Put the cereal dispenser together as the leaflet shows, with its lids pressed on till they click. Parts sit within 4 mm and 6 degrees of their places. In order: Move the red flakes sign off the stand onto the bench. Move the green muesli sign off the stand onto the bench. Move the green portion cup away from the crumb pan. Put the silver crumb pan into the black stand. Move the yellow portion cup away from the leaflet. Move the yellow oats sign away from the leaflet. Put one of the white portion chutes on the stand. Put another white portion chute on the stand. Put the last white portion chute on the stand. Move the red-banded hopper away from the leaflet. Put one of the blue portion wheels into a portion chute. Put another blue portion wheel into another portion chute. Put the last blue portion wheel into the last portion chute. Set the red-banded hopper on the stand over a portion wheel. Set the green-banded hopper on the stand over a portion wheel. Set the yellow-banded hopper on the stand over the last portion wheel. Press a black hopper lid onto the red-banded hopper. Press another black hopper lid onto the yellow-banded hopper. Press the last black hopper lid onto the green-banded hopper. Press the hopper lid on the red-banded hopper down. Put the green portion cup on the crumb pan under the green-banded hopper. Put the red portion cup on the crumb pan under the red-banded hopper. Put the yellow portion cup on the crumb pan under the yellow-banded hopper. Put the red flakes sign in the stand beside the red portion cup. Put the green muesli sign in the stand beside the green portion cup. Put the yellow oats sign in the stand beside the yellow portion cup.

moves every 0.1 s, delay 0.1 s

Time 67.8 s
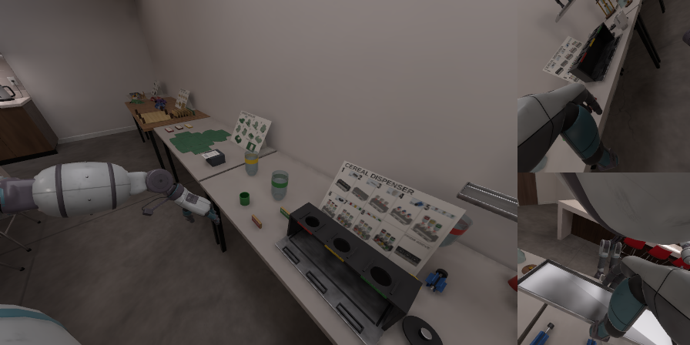C533 R661567306510598486419500442084t521506653i530610655m506611654e654506227 L443642374501598522400499508060t521497653i521388654m509446593e341549295

R464498499499481500500e495489504
R464498499500481500500e496491504
R464497499500480501500e496492504
R465498499500480501500e496494506
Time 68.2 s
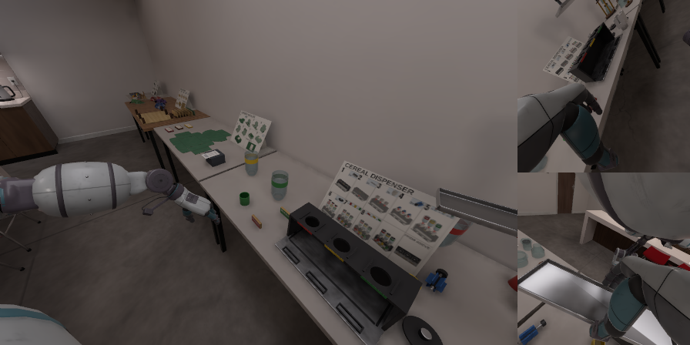C533 R644567305514598490442500419084t521506653i530610655m506611654e652500228 L443642374501598522400499508060t521497653i521388654m509446593e341549295

R465500499499481501500e495493507
R465499499499481501500e495493507
R465499498500481501500e494492508
R466500498500481500500
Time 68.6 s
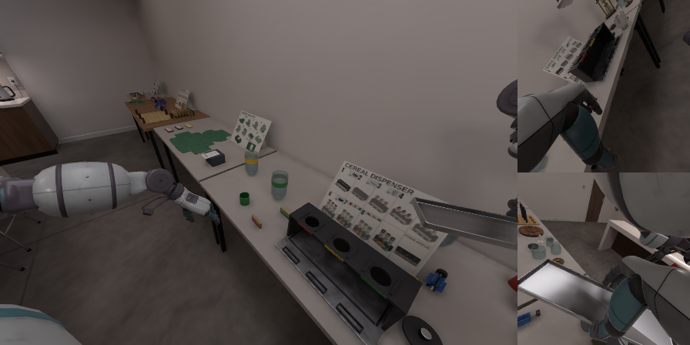C533 R630567305517598493467499405084t521506653i530610655m506611654e649497231 L443642374501598522400499508060t521497653i521388654m509446593e341549295

R466498498500481500500t502528499
R466498499500481500500
R466499499499481501500
R466499499499481501500e491491513
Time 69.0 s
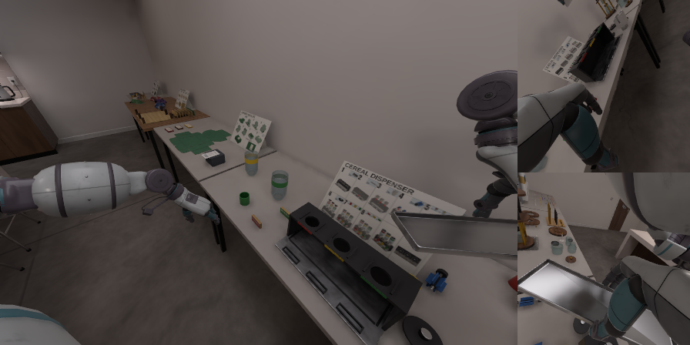C533 R616567304518598498495499400084t521505653i530609655m506610654e647494235 L443642374501598522400499508060t521497653i521388654m509446593e341549295

R466499498500481501500e490489512
R466498498500481500500
R466499498500481500500
R465499499500480501500
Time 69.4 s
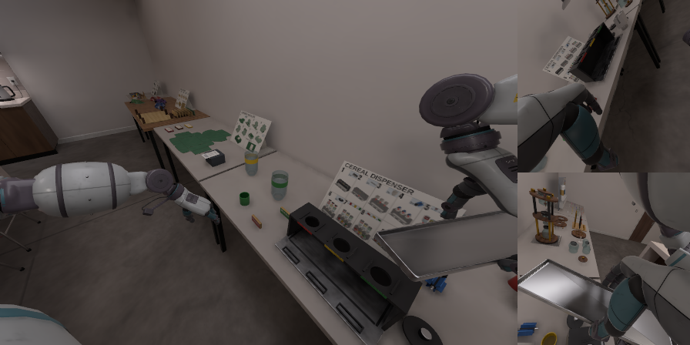C533 R601567304518598503524499403084t521505653i530609655m506610654e642491241 L443642374501598522400499508060t521497653i521388654m509446593e341549295

R465499499500480501500e488491515
R466499498500481500500e481480515
R466498498500481500500e477473513
R465498498500481501500e477478514
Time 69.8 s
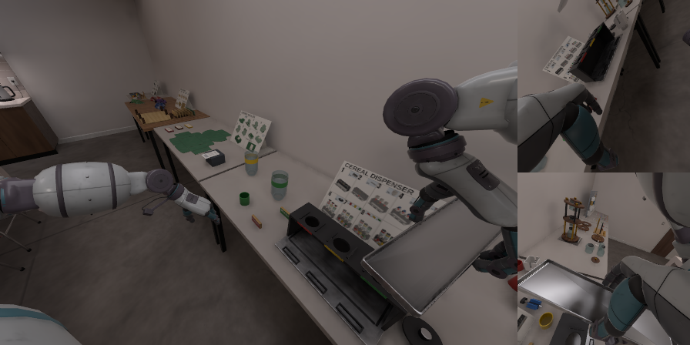C533 R588567304517598508548499412084t522505653i530609654m506610654e637487246 L443643374501598522400499508060t521497653i521388654m509446593e341550295

R464499498500481501500
R465499499500481501500
R466500499500480500500
R465502499500480500500e481493519
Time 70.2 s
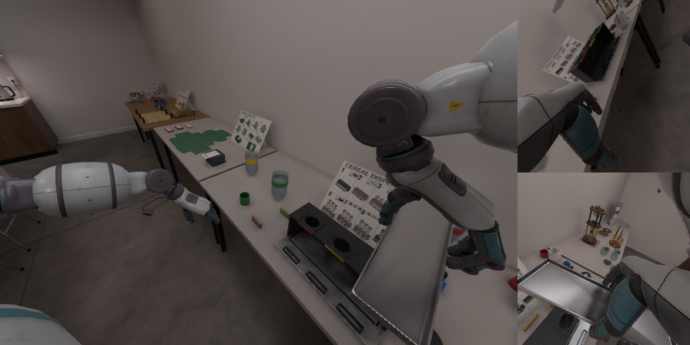C533 R572567303514598513573499432084t522505653i530609654m506610654e627479255 L443642374501598522400499508060t521497653i521388654m509446593e341549295

R464503499500481501500e479493519
R463505500500481501500e480495520
R464510501500481501500e480500523
R466515501500481501500e480502524
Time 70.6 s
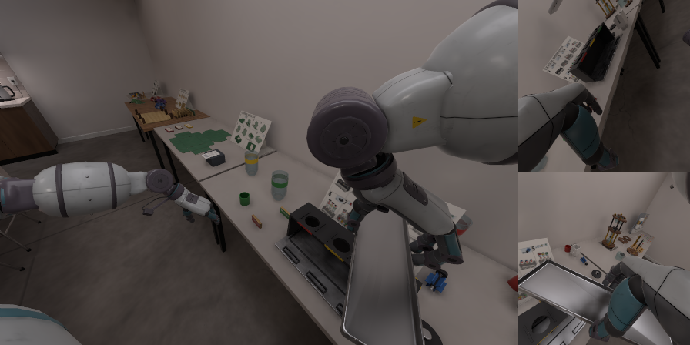C533 R558569303510598516588499452084t521505653i530609654m506610654e621477261 L443642374501598522400499508060t521497653i521388654m509446593e341549295

R469519503500480501500e481506524
R472524504500480500500e482509525
R476530505500481500500e484514526
R480533506500481501500e487516523
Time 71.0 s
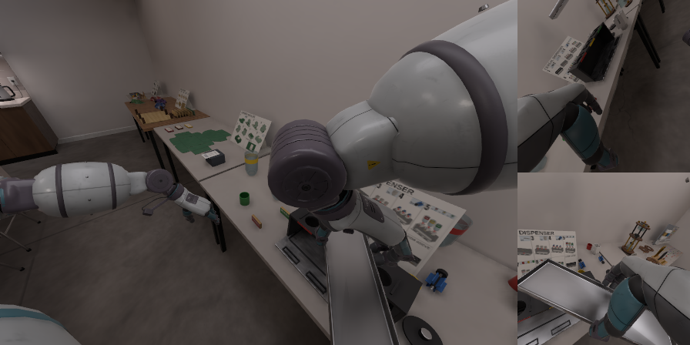C533 R544581305505598517598498483084t521505653i530609654m506610654e610481275 L443642374501598522400499508060t521497653i521388654m509446593e341549295

R486537507501480501500e492519520
R490541508501480501500
R495543509500481501500
R498545509500481500500
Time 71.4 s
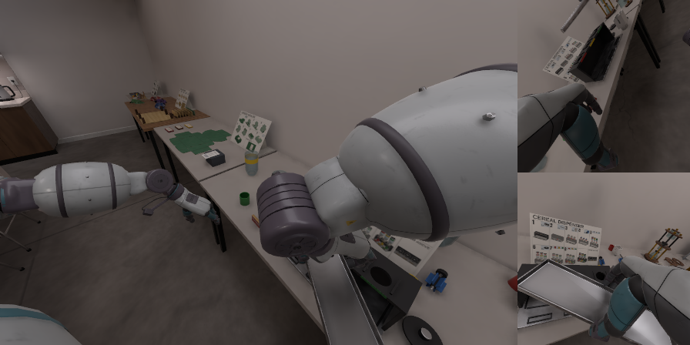C533 R538598309499598518599499512084t522505653i530609654m506610654e607491284 L443642374501598522400499508060t521497653i521388654m509446593e341549295

R501548509501481501500e503529512
R502550510501481501500e509537511
R503552511501481500500e511540511
R504554511501482500500e508538509 Le500502500
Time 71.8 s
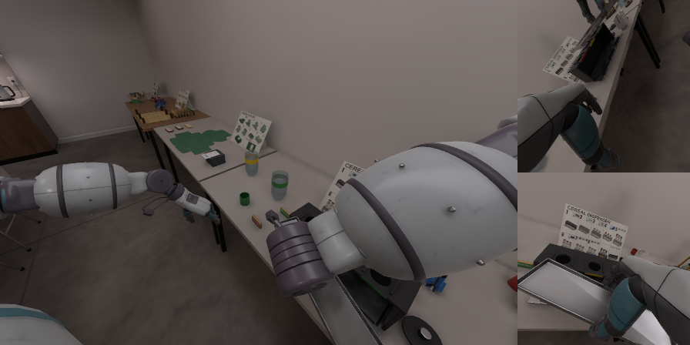C533 R538617313495598517593499536084t522505653i530609654m506610654e609502289 L443643374501598522400499508060t521497653i521388654m509446593e342550295

R505557511501483501500e508537507
R507551514501485501500e506529504
R510547512501490500500
R512540511501495500500e513534499
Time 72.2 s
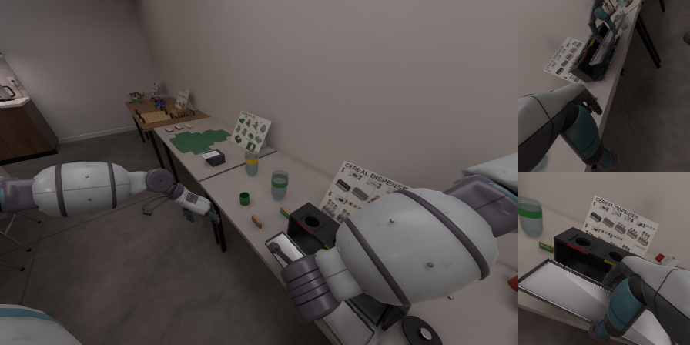C533 R540641318491598515582499558084t522505653i530609654m506610654e611519293 L443643374501598522400499508060t521497653i521388654m509446593e341549295

R512528510e515529495
R512521507e518526492
R508510504e513517493
R504503501e506507496
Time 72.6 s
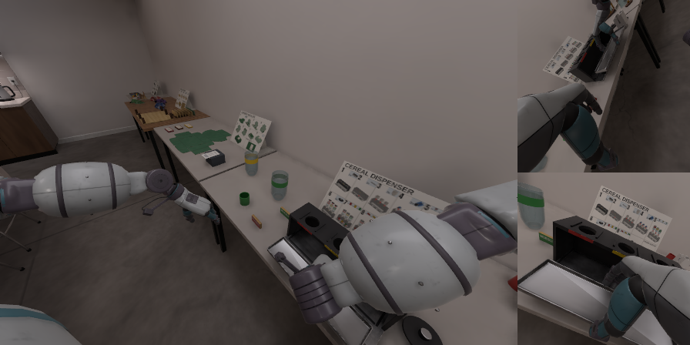C533 R544651321490598515581499559084t522505653i530609654m506610654e615529291 L443642374501598522400499508060t521497653i521388654m509446593e341549295

Re501500499
hold
hold
hold
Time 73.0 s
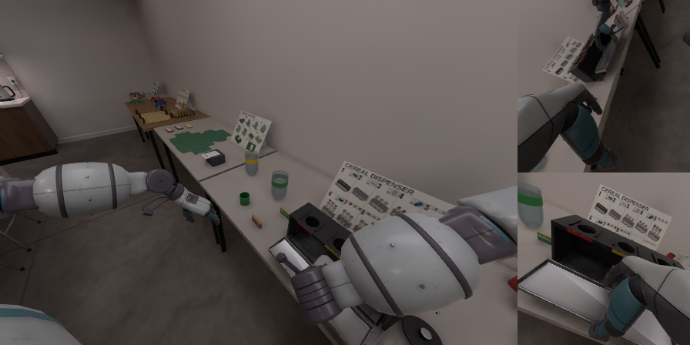C533 R544651322490598516581499559084t522505653i530609654m506610654e617531291 L443643374501598522400499508060t521497653i521388654m509446593e341550295

hold
hold
R507502505499500500500
R514505510497500500500e515507488
R516508510e520515485
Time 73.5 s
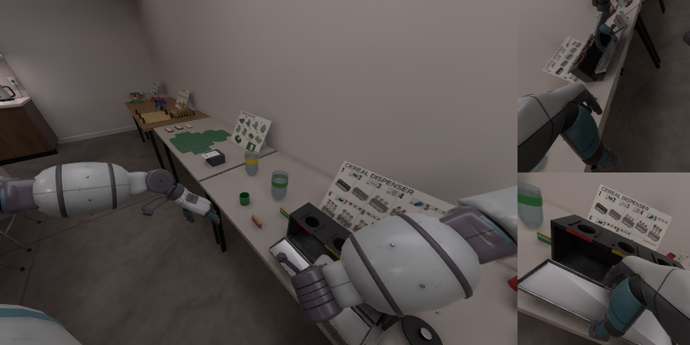C533 R546652323490598515581499559084t522505653i530609654m506610654e620532289 L443643374501598522400499508060t521497653i521388654m509446593e341550295

R512509507498500501500e515514488
R507507504
R502503502500500500500
R500504499
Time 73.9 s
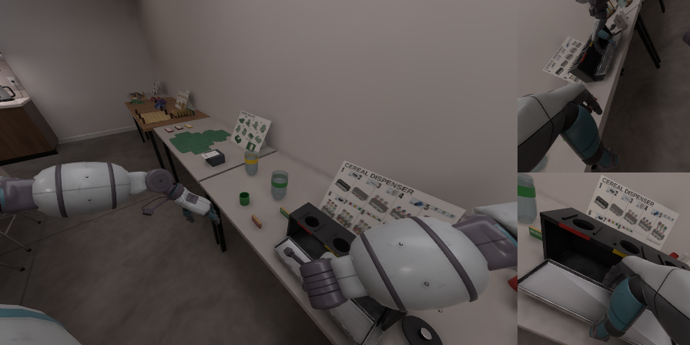C533 R550655326490599512581501559084t522505653i530609654m506610654e623535285 L442642374501598522400499508060t521497653i521388654m509446593e341549295

R499504499
hold
hold
R500499500
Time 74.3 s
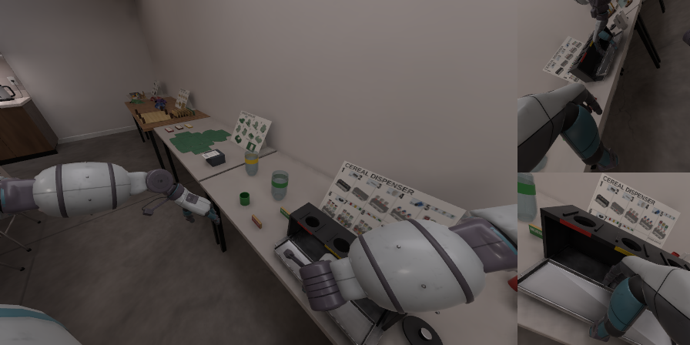C533 R550657325490599512581501559084t522505653i530609654m506610654e623537286 L443643374501598522400499508060t521497653i521388654m509446593e341549295

hold
hold
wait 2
R500500500t501515500i499491500m500495500
Rt500499500i500499500m500499500
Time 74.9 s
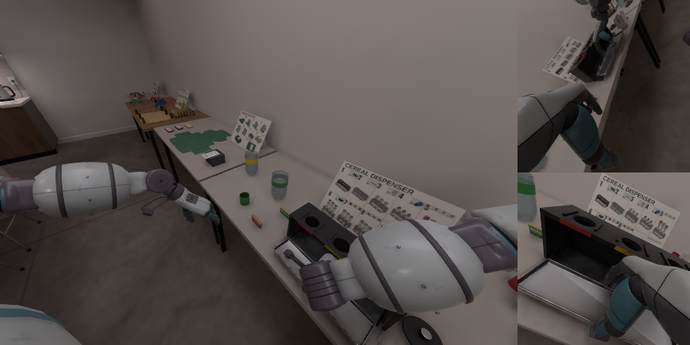C533 R550657325490599512581501559084t522505653i530609654m506610654e623537286 L443643374501598522400499508060t521497653i521388654m509446593e341549295

Ri500501500m500501500
hold
Rt500501500i500501500m500501500
Rt500500501i500501500m500502500
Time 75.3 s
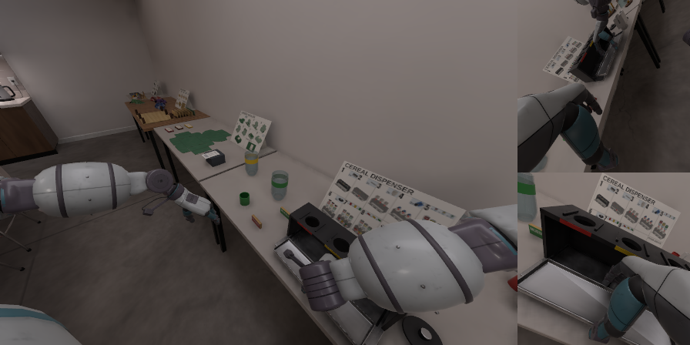C533 R550657326490599512581501559088t521502653i530611654m506611654e623537286 L443643374501598522400499508060t521497653i521388654m509446593e341549295

Rt500496500i500506500m500505500
Rt500493500i500508500m500507500
Rt500495499i500506500m500505500
Rt500498500
hold
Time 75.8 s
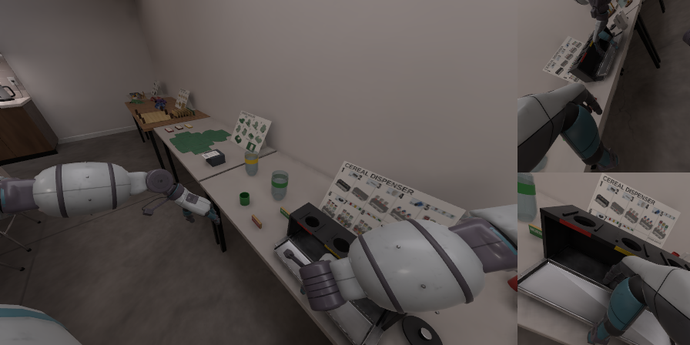C533 R550657326490599512581501559101t521497653i530618655m506618654e623537286 L443643374501598522400499508060t521497653i521388654m509446593e341550295

Rt500501500
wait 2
R499489499t500499500i500501500m500502500
R497479499500499500500
R494478498499495498500
R494483498497489496500
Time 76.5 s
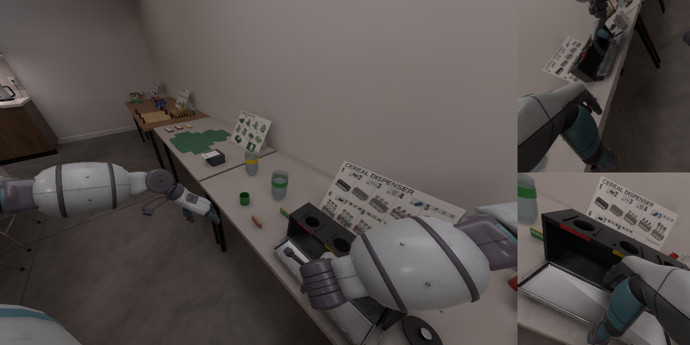C533 R549652324490599512580501560101t521497653i530620655m506618655e623533286 L443642374501598522400499508060t521497653i521388654m509446593e341549295

R495487500496485496500
R496492501495482495500m501505499e502484497
R497494502494481495500m501506499e507493493
R497495502494481495500m501507499e507493493
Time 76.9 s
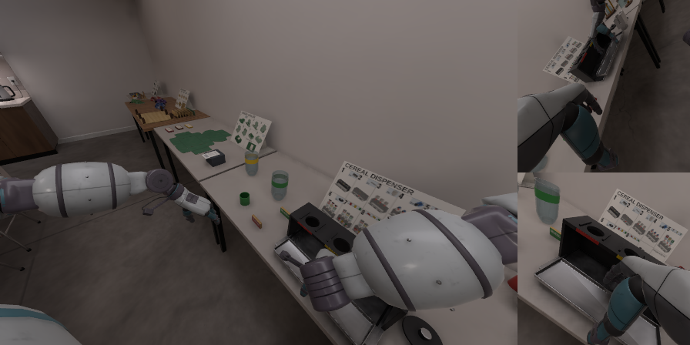C533 R546649323494600505566500575101t521496653i530620654m505616655e624529285 L443642374501598522400499508060t521497653i521388654m509446593e341549295

R497496502494481496500m501507499e508494492
R496496501495481497500m500507499e511501489
R496497500495481497500m500505499e515506487
R496498499495482498500m500501499e514506487
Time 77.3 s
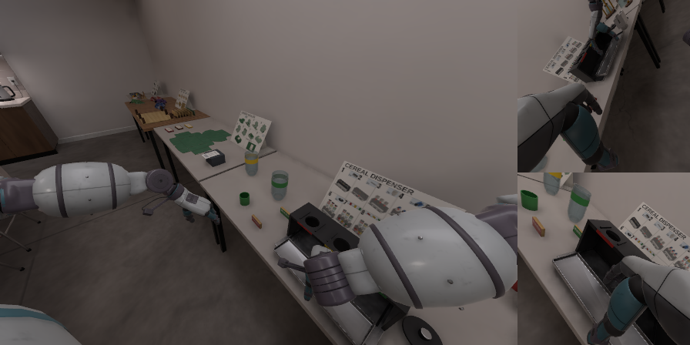C533 R545648323499600497547503588104t521497653i530620654m506622654e626528282 L443643374501598522400499508060t521497653i521388654m509446593e341549295

R496499499495482499500m500497500e509500490
R495498499495482499500m500496501e509501490
R494499498495482500500e513506487
R494499497496482501500e515510485
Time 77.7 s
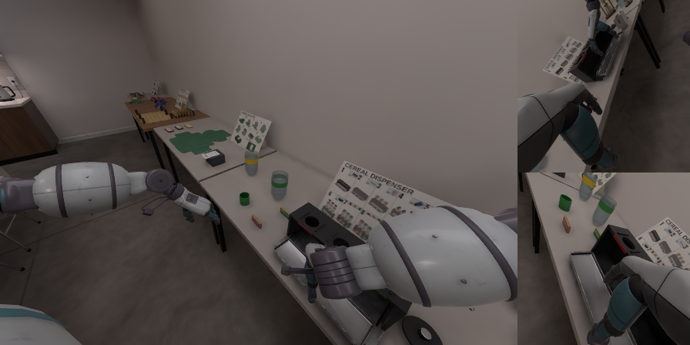C533 R543647322504599490522509597104t521496653i530620654m506622654e630529278 L443642374501598522400499508060t521497653i521388654m509446593e341550295

R495499497497482502500e515510484
R495499497497481502500e512506486
R494497497498481503500e512505485
R492498496500482504500e513509484
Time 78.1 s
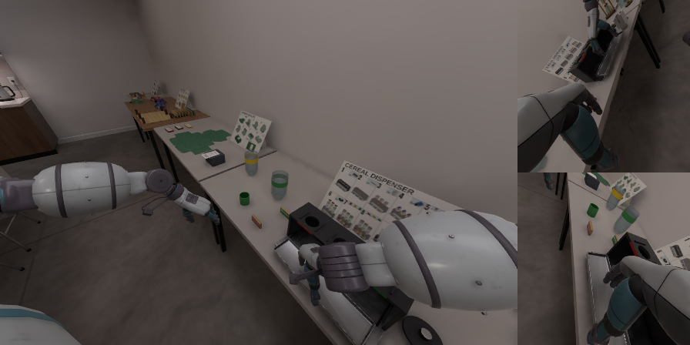C533 R540646321507599486494514599103t521496653i530620654m506620655e636532273 L443642374501598522400499508060t521497653i521388654m509446593e341549295

R492499495502483504500e513511484
R491498494504482504500e513513483
R491499493506483502500e515519482
R491500492507484500500e512524484
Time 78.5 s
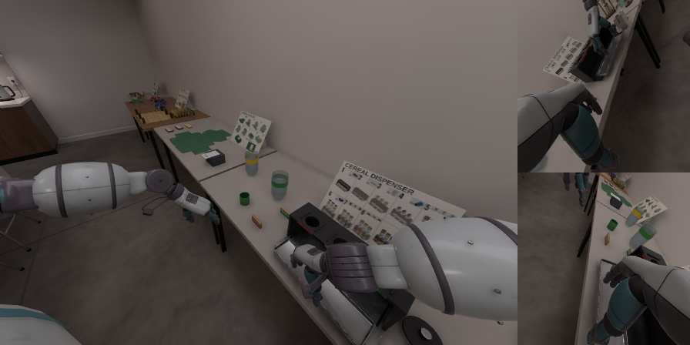C533 R537645319506599490468511594103t521496653i530620654m506620655e641536266 L443642374501598522400499508060t521497653i521388654m509446593e341549295

R490499493508484498500e508523488
R489499493509485495500e503516496
R489500493509486493500e498514502
R488500493508486491500e496514506
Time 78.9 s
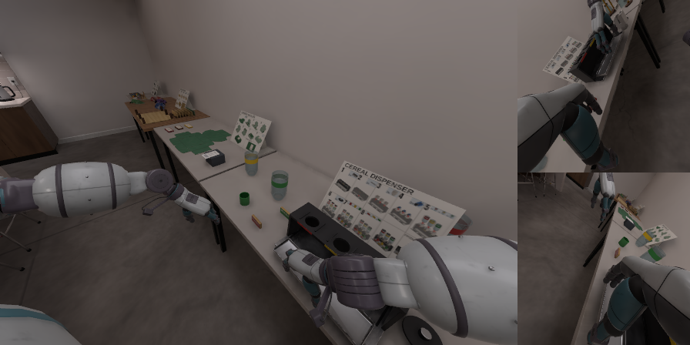C533 R533645316510599504447502585103t521496653i530620654m506620655e644544262 L443642374501598522400499508060t521497653i521388654m509446593e341549295

R486500492506488490500e491510513
R481500490505490491500e484505522
R470503488503493494500
R466510487
